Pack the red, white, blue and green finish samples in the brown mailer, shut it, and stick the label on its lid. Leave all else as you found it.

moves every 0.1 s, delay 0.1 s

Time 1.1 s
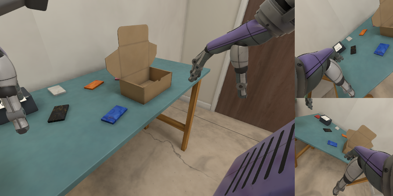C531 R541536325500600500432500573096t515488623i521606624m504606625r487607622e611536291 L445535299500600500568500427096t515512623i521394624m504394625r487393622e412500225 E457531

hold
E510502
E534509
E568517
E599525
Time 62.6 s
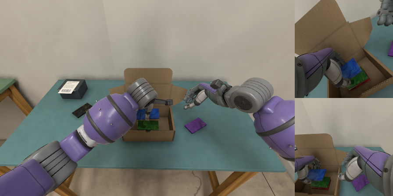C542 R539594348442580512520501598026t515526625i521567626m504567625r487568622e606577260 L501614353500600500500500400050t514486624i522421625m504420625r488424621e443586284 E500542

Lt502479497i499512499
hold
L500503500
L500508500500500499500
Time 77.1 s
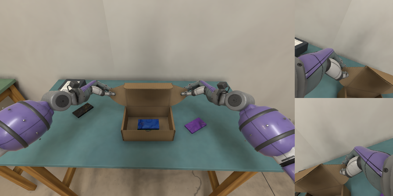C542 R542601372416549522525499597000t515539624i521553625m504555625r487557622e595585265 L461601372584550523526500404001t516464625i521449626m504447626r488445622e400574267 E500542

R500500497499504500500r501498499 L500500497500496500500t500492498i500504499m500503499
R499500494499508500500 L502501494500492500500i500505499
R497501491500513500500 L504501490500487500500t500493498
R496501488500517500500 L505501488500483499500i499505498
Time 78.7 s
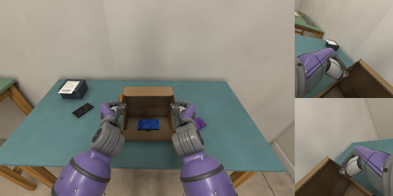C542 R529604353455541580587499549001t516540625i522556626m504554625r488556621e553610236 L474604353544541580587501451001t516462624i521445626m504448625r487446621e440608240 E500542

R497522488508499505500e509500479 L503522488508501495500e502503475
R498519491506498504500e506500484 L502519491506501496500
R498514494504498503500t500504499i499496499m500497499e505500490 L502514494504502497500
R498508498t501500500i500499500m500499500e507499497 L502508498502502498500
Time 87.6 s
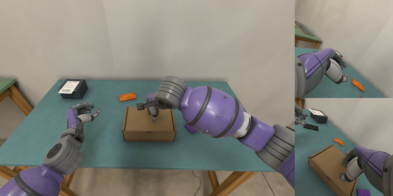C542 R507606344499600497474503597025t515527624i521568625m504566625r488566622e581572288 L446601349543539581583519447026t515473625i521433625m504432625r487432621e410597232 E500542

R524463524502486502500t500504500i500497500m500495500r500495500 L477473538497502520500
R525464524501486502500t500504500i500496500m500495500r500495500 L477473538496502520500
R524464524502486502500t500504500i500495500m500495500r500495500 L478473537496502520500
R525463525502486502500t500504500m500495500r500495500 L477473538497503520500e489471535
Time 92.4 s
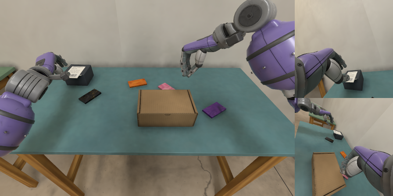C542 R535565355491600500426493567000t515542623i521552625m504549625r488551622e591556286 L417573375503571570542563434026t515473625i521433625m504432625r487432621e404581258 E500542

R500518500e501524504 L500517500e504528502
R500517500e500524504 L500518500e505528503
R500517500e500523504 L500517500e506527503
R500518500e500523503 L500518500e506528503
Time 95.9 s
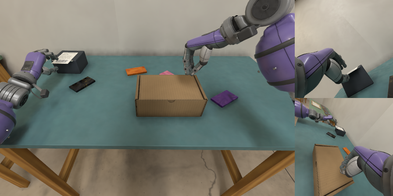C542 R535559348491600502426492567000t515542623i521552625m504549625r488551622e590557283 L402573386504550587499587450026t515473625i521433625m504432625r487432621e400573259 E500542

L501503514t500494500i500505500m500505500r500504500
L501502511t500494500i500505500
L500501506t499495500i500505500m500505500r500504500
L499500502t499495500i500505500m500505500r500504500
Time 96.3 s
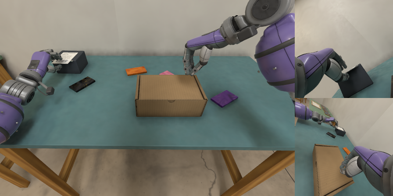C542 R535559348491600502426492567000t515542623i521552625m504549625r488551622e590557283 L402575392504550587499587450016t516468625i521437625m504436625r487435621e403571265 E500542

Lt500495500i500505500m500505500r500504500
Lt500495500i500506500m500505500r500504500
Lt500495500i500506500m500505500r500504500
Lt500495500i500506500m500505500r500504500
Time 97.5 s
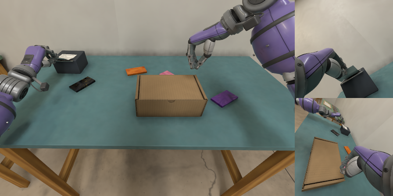C542 R541558357499600500415499553000t515542623i521552625m504549625r488551622e585549289 L402567388503550587499587450000t515457623i521447626m504445625r488451621e399570261 E500542

L515473482
L523474481
R500500501 L534476480
L543477479
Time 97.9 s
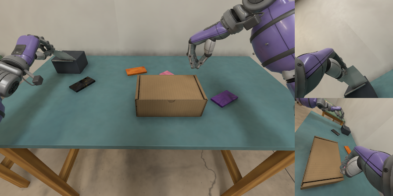C542 R542559358500600500415500552000t515542623i521552625m504549625r488551622e585549289 L408555380503550586499587450000t515457623i521447625m504446625r488452621e396571256 E500542

L547479479
L548480479e514513505
L549481479e517512508
L551482480501500500500e522513512
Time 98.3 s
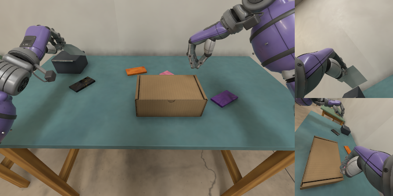C542 R542559358500600500415500552000t515542623i521552625m504549625r488551622e585549289 L427546371503550586499587450000t515457623i521447625m504446625r488452621e401578256 E500542

L552485481e527514514
L551488482502500500500e530514515
L552490483502500500500e534514516
L554492483502499500500e539514516
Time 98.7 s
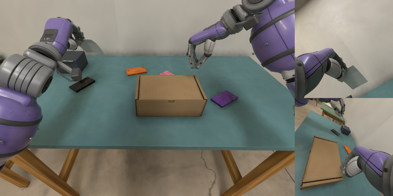C542 R542559358500600500415500552000t515542623i521552625m504549625r488551622e585549289 L449539363503549587499587451000t515457623i521447625m504446625r488452621e412584261 E500542

L554497484503499500500
L555501483504500500500
L553506483504500500500t502487495m501506497r500501500
L553510482504499500500e536512498
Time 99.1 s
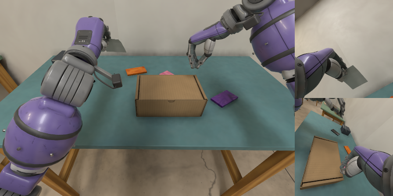C542 R542559358500600500415500552000t515542623i521552625m504549625r488551622e585549289 L473537356502545589499589455000t515457623i521447625m504446625r488452621e430590266 E500542

L553514481504499500500e522505500
L550516481504499501500e512499504
L548519482505499500500e516501502
L549522481505499500500e525507495
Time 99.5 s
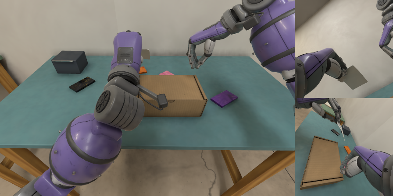C542 R542559358500600500415500552000t515542623i521552625m504549625r488551622e585549289 L493541349501540592500592460000t515457624i521447625m505446625r488453621e442593266 E500542

L547523482504500500500e530511489
L540519484504500500500e528509488
L529515488503500500500e520505491
L518509493
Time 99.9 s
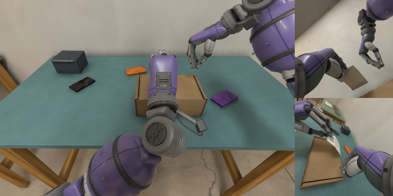C542 R542559358500600500415500552000t515542623i521552625m504549625r488551622e585549289 L515551341499533595500595467000t515457624i521447625m505446625r488453621e454597263 E500542

L508505497
L502502499500500500500
hold
hold
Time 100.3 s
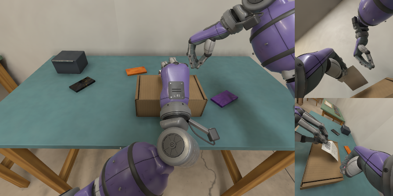C542 R542559358500600500415500552000t515542623i521552625m504549625r488551622e585549289 L520554339499531595500595469000t515457624i521447625m505446625r488453621e457598261 E500542

R495501499 L499505501
R489502499 L499510502
R481504500 L499516502
R475505500 L500519501
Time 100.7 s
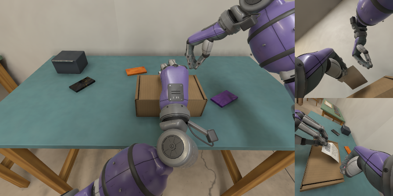C542 R540559358500600500415500552000t515542623i521552625m504549625r488551622e584549290 L519555339499531595500595469000t515457624i521447625m505446625r488453621e456598261 E500542

R472505499499500500500 L500519499
R473505499 L500516496
R475508500 L500512495
R479511500 L500510496e495501498
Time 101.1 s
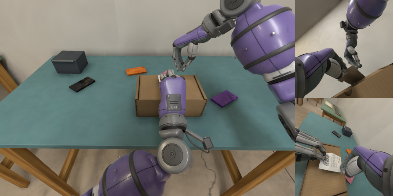C542 R528561358500600499415500552000t515542623i521552625m504549625r488551622e579551292 L519563338499531595500595469000t515457624i521447625m505446625r488453621e454600257 E500542

R485514500 Le496500501
R490517500 L500502500
R494517500
R497513500 L500500500t503488495m500506496
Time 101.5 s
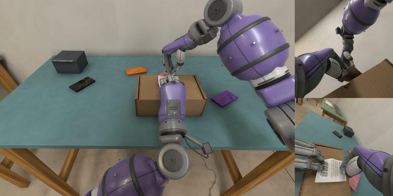C542 R521567358500600499415500552000t515542623i521552625m504549625r488551622e576554292 L519566337499531595500595469000t515457624i521447625m505446625r488453621e453600257 E500542

R499510500
R500508500
hold
Rt501506499i499497499 L500500500501500500500
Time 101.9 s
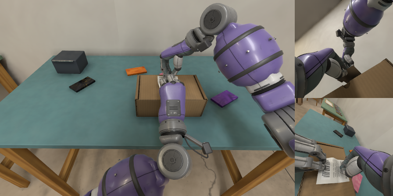C542 R520571358499600500415500552000t515542624i521552625m504549625r488551622e575556291 L519566338499531595500595469000t515458624i521447625m505446624r488453621e453600257 E500542

Rt501513496i499493498m501498499
Rt502517494i499491496m501497498
R501505500
R501506500
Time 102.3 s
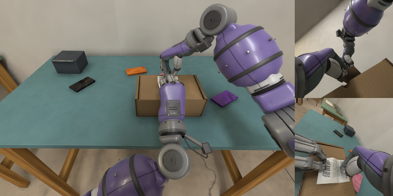C542 R520571358499600500415499552000t515543624i521551625m504549625r488551622e575557291 L519566338499531595500595469000t515458623i521447625m505446624r488453621e453600257 E500542

R501507500 Lt502490496i499508497m500504498
Lt501497499i500503499m500501499
Lt500501500i500499500m500499500r500499500
Lt500501500i500498500m500498500r500498500
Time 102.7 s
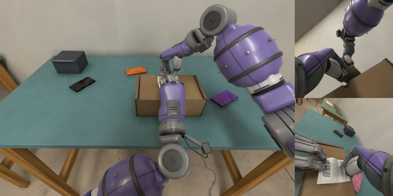C542 R520571358499600500415499552000t515544624i521552625m505549624r488551622e575557291 L519566338499531595500595469000t515458624i521447625m505446624r488453621e453600257 E500542

Lt500502500i500498500m500498500r500497500
L500500500t500502500i500497500m500497500r500497500
Lt500506500i500493500m500494500r500493500
Lt500509500i500492500m500493501r500490500
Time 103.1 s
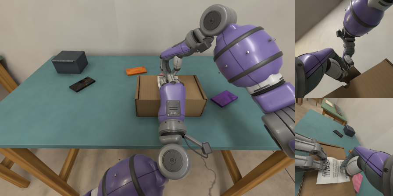C542 R520571358499600500415499552000t515544624i521552625m505549624r488551622e575557291 L519566338499530595500595470001t515461624i521445625m505444624r488451621e453600257 E500542

Lt500510500r500491500
Lt500509500r500491501
hold
L500500500t501503500
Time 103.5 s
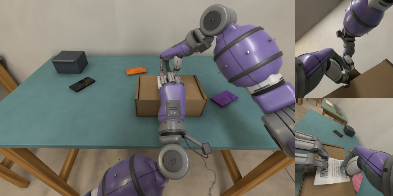C542 R520571358499600500415499552000t515544624i521552625m505549624r488551622e575557291 L519566337499530595500595470019t515471624i521437625m505437625r488440621e453600257 E500542

L500500498
L500501496t501499500
L501500494t500497500
L501499492t500496500
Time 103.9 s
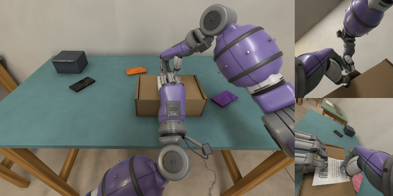C542 R520571358499600500415499552000t515544624i521552625m505549624r488551622e575557291 L519566337499531595500595469023t515476624i521437625m505437625r488436622e453600257 E500542

L501499491t500495500
L500499489t500494499
L499499487t500494499
L494497483
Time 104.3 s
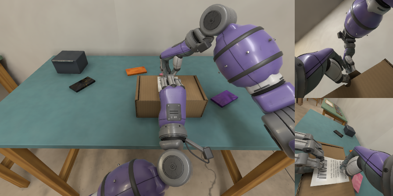C542 R520571357499600500415499552000t515544624i521552625m505549624r488551622e575557291 L519566334499530595500595470021t516473625i521437625m505437625r488436622e453601255 E500542

R502506501 L486496484t500499500
R502499499 L474493492
R502493497 L463490500t499501500e467497498
R501492490500500499500t502514494 L458487502e462494500
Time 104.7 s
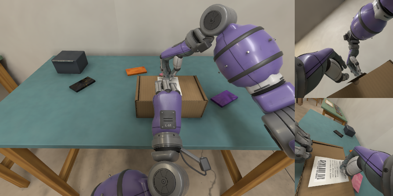C542 R520571357500600500415500552000t515545623i521552625m505549624r488551622e576557291 L513564328499531595500595469017t516469624i521437625m505437625r488436622e447603251 E500542

R501497483 L460487502e465493499
R501506487 L470491501
R501511495 L480495501
R500508500 L490498501
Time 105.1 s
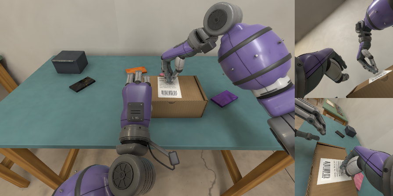C542 R521570352501600500415500552000t515545623i521552625m505549624r488551622e579558289 L497559328500531595500595469017t515470624i521437625m505437625r488436622e433600250 E500542

R500503500
R500497499t501506498i499495499m500498500
R500492496t500500499i500498500m499500501
R500493489i500498499m499500500
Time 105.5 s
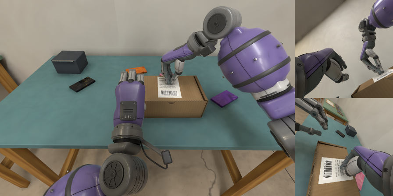C542 R521571352500600500415501552000t515545623i521553625m504550625r488551622e579559289 L494558328499531595500595469017t515470624i521437625m505437625r488436622e430600250 E500542

R500499483
R500507488
R500510496
R500508500m501500500
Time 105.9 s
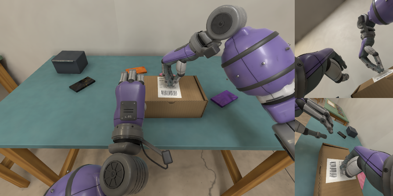C542 R521570347501600500415501552000t514543623i521553625m504549625r488551622e581560287 L494558328499531595500595469017t515470624i521437625m505437625r488436622e431600250 E500542

R500503500
R500497498
R500492495
R500493489
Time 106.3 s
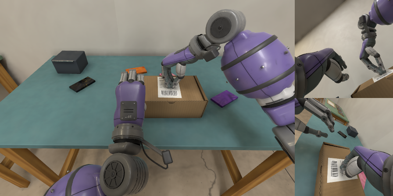C542 R521571346500600500415501552000t515542623i521552625m504550625r488551622e581561287 L494559328499531595500595469017t515470624i521437625m505437625r488436622e431600250 E500542

R500499483
R501506487i500498500
R501510495
R500508500
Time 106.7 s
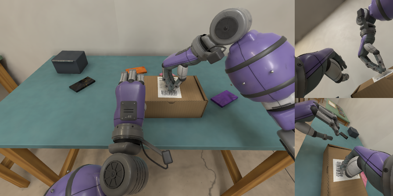C542 R521570341501600500415500552000t515542623i521553625m504550625r488551622e584562285 L494558328499530595500595470017t515470624i521437625m505437625r488436622e431600250 E500542

R500503500
R500498499
R500492496
R500493489
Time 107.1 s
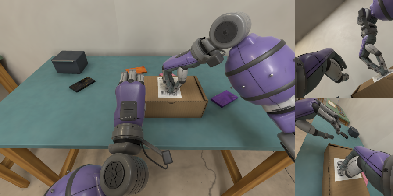C542 R521571341500600500415501552000t515542623i521552626m504550625r488551622e584563284 L494559328499531595500595469017t515470624i521437625m505437625r488436622e431600250 E500542

R500499484
R500506489
R500510496t501503500
R500508500
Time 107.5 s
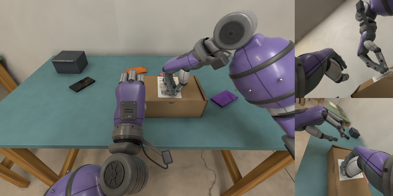C542 R521570336501600500415500552000t515542623i521552626m504550625r488551622e586564283 L494559328499531595500595469017t515470624i521437625m505437625r488436622e431600250 E500542

hold
hold
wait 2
R500497500
R500488501
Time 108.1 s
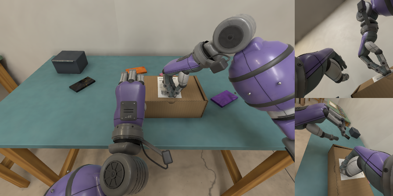C542 R521572336500600500415500552000t515542624i521552625m504550625r488551622e586565282 L494559328499531595500595469017t515470624i521437625m505437625r488436622e431600250 E500542

R502477502t500502499
R508470503
R523475506t500497500i500503500m499504500r499505500
R538483510t500488501i501513501m500510501r500512500
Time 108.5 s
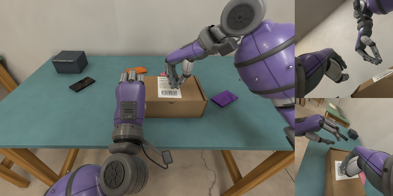C542 R524562337501600500415501552000t515542624i521553626m504550625r488551622e585560285 L494559328499531595500595469017t515470624i521437625m505437625r488436622e431600250 E500542

R547491513t500482501i501513500m500521502r500517500
R551494515i500514500m500514500r501511500
R548497514i499507499m500509499r500508500
R544497513
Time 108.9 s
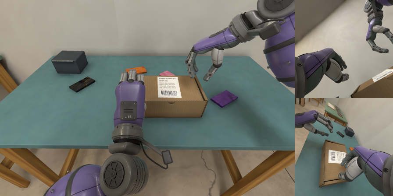C542 R544558342500600500415500552027t515526625i522567626m504568626r488567622e592555283 L494559328499531595500595469017t515470624i521437625m505437625r488436622e431600250 E500542

R531498509
R519499505
R509499503
hold
